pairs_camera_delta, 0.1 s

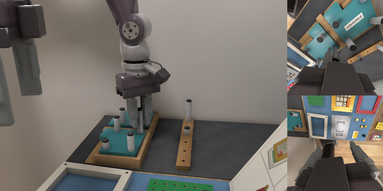R -163 5 348, 3 94 34, 5 33 -94, 94. L -10 62 671, 4 94 34, 89 -19 42, 24. Camera 1203, -3 -94 -34

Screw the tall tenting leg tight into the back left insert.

R: position x=+0 y=+0 z=+0 rotation rx=+0.0 ry=+0.0 rz=-0.1 | L: position x=+0 y=+0 z=+0 rotation rx=-0.7 ry=-20.3 rz=-7.1 grip=-24
